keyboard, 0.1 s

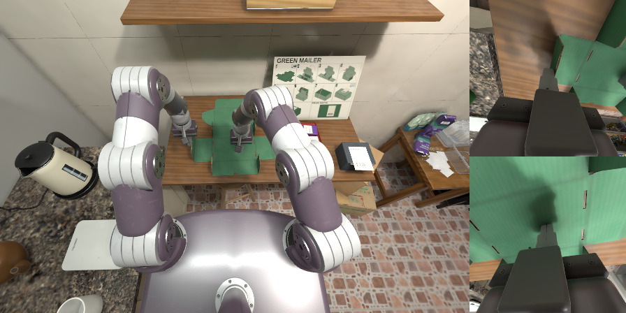R 29 777 491, 0 100 0, 100 0 2, 0. L -203 720 489, 0 100 -1, 100 0 5, 0. Base. Head 0 60. Camera 792, 0 87 50, 100 0 0

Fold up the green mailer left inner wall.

R> z5 L> d9 f4
